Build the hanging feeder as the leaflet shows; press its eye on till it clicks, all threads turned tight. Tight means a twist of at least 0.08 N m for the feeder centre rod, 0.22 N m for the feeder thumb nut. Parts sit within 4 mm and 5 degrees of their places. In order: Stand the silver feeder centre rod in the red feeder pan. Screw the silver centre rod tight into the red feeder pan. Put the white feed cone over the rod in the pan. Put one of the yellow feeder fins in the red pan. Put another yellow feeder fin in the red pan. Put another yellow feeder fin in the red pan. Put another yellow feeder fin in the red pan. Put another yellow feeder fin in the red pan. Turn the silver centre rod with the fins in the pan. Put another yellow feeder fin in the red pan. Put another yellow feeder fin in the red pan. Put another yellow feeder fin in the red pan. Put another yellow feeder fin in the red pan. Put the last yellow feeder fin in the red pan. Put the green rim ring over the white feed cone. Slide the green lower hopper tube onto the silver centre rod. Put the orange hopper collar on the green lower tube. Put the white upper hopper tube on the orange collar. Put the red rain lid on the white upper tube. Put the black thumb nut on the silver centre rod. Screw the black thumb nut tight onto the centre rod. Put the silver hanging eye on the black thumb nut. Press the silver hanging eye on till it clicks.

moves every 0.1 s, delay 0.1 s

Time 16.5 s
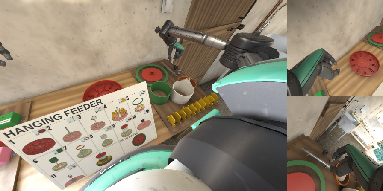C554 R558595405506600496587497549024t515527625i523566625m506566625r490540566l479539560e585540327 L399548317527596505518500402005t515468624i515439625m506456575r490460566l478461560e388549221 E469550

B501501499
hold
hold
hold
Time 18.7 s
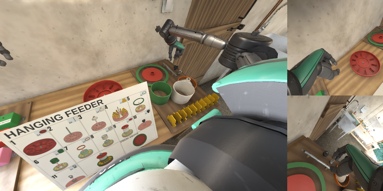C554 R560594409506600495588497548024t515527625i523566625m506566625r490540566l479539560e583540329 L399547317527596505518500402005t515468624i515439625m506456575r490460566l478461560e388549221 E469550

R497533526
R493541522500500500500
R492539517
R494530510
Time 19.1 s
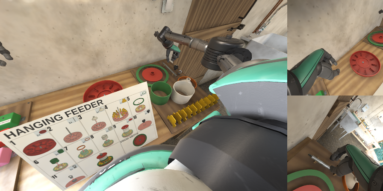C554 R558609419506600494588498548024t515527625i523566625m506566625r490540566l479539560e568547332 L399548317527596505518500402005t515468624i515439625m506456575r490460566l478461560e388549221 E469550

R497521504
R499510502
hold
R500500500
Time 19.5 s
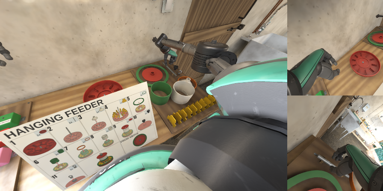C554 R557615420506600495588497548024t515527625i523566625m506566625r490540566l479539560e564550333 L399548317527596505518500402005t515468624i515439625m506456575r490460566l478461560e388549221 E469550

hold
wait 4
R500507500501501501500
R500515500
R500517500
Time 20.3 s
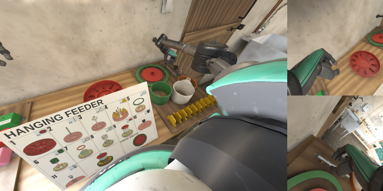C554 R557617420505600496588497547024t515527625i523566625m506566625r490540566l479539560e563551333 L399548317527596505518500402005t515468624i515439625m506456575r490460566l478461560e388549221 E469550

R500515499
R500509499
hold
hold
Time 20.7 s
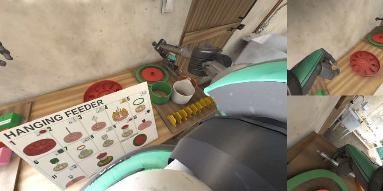C554 R557622420505600496588497547024t515527625i523566625m506566625r490540566l479539560e561553332 L399548317527596505518500402005t515468624i515439625m506456575r490460566l478461560e388549221 E469550

hold
Rt500506500i500495500m500495500
hold
Rt500506500i500495500m500495500
Rt500505500i500495500m500495500
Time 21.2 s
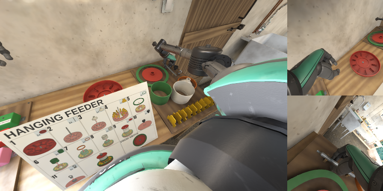C554 R557622420505600496588497547015t515532625i523562626m506562625r490540566l479539560e561553332 L399548317527596505518500402005t515468624i515439625m506456575r490460566l478461560e388549221 E469550

Rt500505500i500499500m500495500
Rt500502500i500498500m500499500
Rt501509497i499495498m500496498r500500499l500500499
Rt502517493i499490496m499492495r500500497l501500497
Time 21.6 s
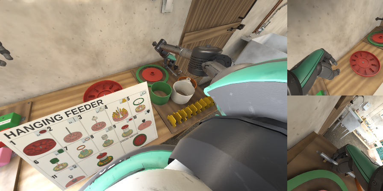C554 R557622420505600496588497547010t515535625i524560626m506561626r490540566l479539559e561553332 L399548317527596505518500402005t515468624i515439625m506456575r490460566l478461560e388549221 E469550

Rt502523490i498487495m499489494
Rt502522491i498488496r500500497l501501497
Rr500500497l501500497
Rr500500497l500500498
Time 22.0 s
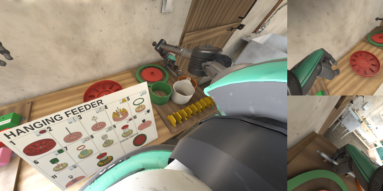C554 R557622420505600496588497547008t515536624i524559625m506560625r490540562l479540556e561553332 L399548317527596505518500402005t515468624i515439625m506456575r490460566l478461560e388549221 E469550

Rr500500497l500500498
hold
Rr500501497l500501498
hold
hold
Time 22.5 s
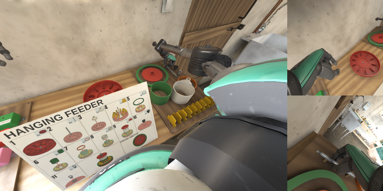C554 R557622420505600496588497547008t515536624i524559625m506560625r491541558l479540552e561553332 L399548317527596505518500402005t515468624i515439625m506456575r490460566l478461560e388549221 E469550

Rr499501499l500501499
R499498500
hold
Rr500501499l500501499
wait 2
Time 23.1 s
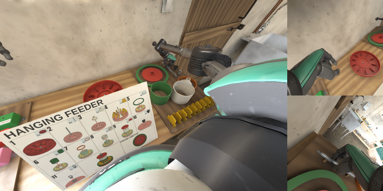C554 R557622420505600496588497547008t515536624i524559625m506560625r490542556l478542551e561553332 L399548317527596505518500402005t515468624i515439625m506456575r490460566l478461560e388549221 E469550

Le496490493
Le493480487
Le493476485
R500499499 L500499500e495477487
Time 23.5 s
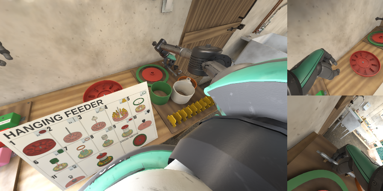C554 R557622420505600496588497547008t515536624i524559625m506560625r490542556l478542551e561553332 L399548317527596505517500402005t515468624i515439625m506456575r490460566l478461560e386542217 E469550

Le496477487
Le497478489
Le498481489
Re500497501 Le499480491
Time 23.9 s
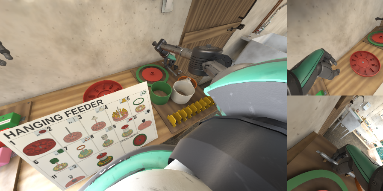C554 R557621420505600496588497547008t515536624i524559625m506560625r490542556l478542551e562553332 L399547317527596505517500402005t515468624i515439625m506456575r490460566l478461560e385532212 E469550

Le500480492
Le500480492
Le501483493
Le502488495
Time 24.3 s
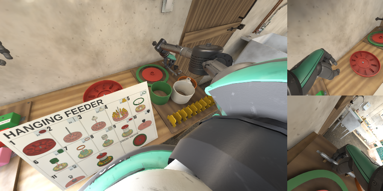C554 R557622420505600496588497547008t515536624i524559626m506560625r490542556l478542551e561552333 L399548317527596505517500402005t515468624i515439625m506456575r490460566l478461560e385525209 E469550

hold
hold
L501499500
hold
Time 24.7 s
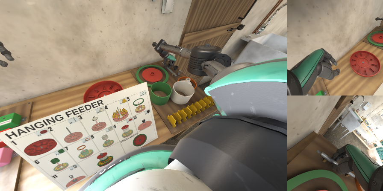C554 R557622420505600496588497547008t515536624i524559625m506560625r490542556l478542551e561552332 L399548317527596505517500402005t515468624i515439625m506456575r490460566l478461560e385524209 E469550

L501499501
R500490500 L508495507500502497500
R499480500501499500500 L517493515500504495500
R499468500504494502500 L522506522500504495500
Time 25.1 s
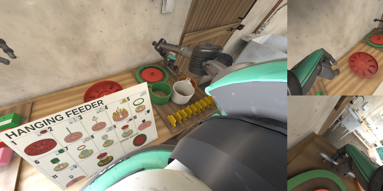C554 R556618420505600497588497547008t515536624i524559625m506560625r490542556l478542551e564551333 L403547321531595504514500401005t515468624i515439625m506456575r490460566l478461560e386523213 E469550

R498458498507489505500 L525523525500504495500
R493451495510484508500 L523536522500503495500e502511516
R487449492512479510500 L517543517501502497500e501514511
R481450489512476512500e548482476 L512547513501501498500e501516511
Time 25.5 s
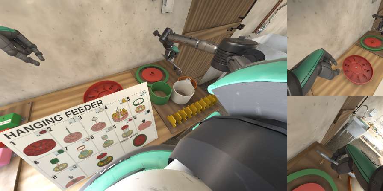C554 R553598419494599511575497566008t515536624i524559625m506560625r490542556l478542551e586542326 L413560330537593502509499400005t515468624i515439625m506456575r490460566l478461560e387527221 E469550

R476453487512475514500 L510548511500501498500e502517511
R471457487511475516500i498487495m500490496r500501499 L509548511500501498500e503517511
R469465485510475517500 L510551511500501499500e503519510
R466468484508474518500 L510549512501501499500e504519511
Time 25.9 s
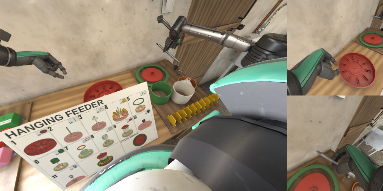C554 R540580413467592520547497588008t515536624i524559625m506560625r490543556l478542551e601537317 L417582335539592501507498400005t515468624i515439625m506456575r490460566l478461560e388535226 E469550

R463473483506474519500 L510549512
R460475481505474519500 L510547513
R459479479503475519500 L510547512500500499500
R458483479501476519500 L508542509
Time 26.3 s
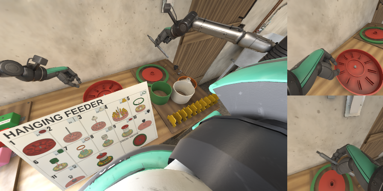C554 R522569404438578508510498599008t515536624i524559625m507560625r490543556l478542551e606535312 L422603340541591501506498400005t515468624i515439625m506456575r490460566l478461560e391544233 E469550

R457487478500476519500 L506535506e508514509
R457491477499478518500 L503525503e505509506
R457494476498480517500 L501516501e503506503
R457499473496481515500 L500509499
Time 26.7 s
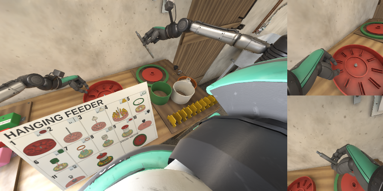C554 R503565392421559482477499597008t514536624i524559625m507560625r490543556l478542551e603537314 L424615342541591501506498400005t515468624i515439625m506456575r490460566l478461560e394549236 E469550

R456500472496482513500
R457504471495483512500
R458505469494484511500e481516513
R459507468494485510500e479516513
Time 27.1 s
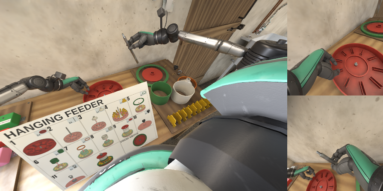C554 R484566379420542457452499588008t514536624i524559625m507560625r490543556l478542551e596544320 L424616342541591501506498400005t515468624i515439625m506456575r490460566l478461560e394550236 E469550

R458507467495486509500e478520511
R459507467494487509500e476527509
R460507466494488508500e474531506
R461509466494488507500e472533504 L500500500
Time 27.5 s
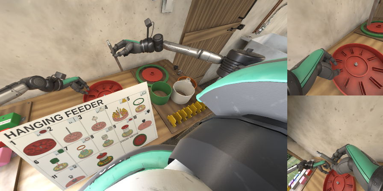C554 R466568363426528438435499576008t514536624i524559625m507560625r490543556l478542551e585555324 L424616342541591501506498400005t515468624i515439625m506456575r490460566l478461560e394550236 E469550

R462511466494488507500t504521492m499489495e470531502
R464518467493488506500e466534498
R467523469493488506500
R476528477493490505500
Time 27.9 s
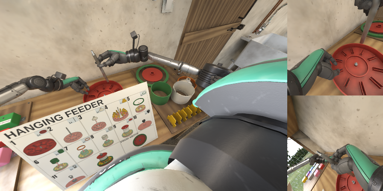C554 R451576348438514423422499563008t515536624i524559625m506560625r490543556l478542551e570569324 L424616342541591501506498400005t515468624i515439625m506456575r490460566l478461560e394550236 E469550

R486529487495493504500e474526491
R494523494497495502500e481520492
R498516497498497501500
R500506499
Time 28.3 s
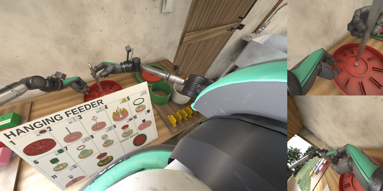C554 R447585344444507417417499556008t515536624i524559625m506560625r490543556l478542551e562577320 L424616342541591501506498400005t515468624i515439625m506456575r490460566l478461560e394550236 E469550

hold
hold
R500500500
hold
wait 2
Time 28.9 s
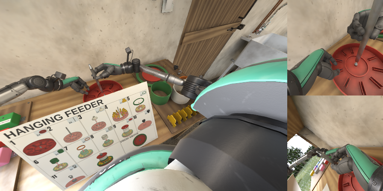C554 R447586344444507417417499556008t515536624i524559625m506560625r490543556l478542551e561577320 L424616342541591501506498400005t515468624i515439625m506456575r490460566l478461560e394550236 E469550

hold
R501500501499500499500 L500506499500501500500
R501502503 L500513498
R500505502499500499500 L500516498500501500500
R500506500 L500516499
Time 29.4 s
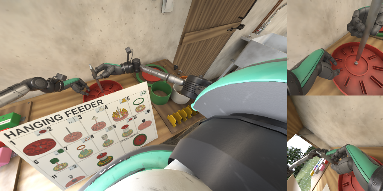C554 R447586345444507417417501556008t515536624i524559625m506560625r490543556l478542551e561577320 L424619341541591500505498400005t515468624i515439625m506456575r490460566l478461560e395552236 E469550

R500508499 L499515500
R500508500 L500514500
L500508500
hold
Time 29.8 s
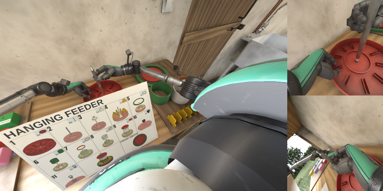C554 R447590345444507417417501556008t515536624i524559625m506560625r490543556l478542551e560578320 L424626341541591500504498400005t515468624i515439625m506456575r490460566l478461560e396556237 E469550

hold
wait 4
R500500499
R501501499
R501503499
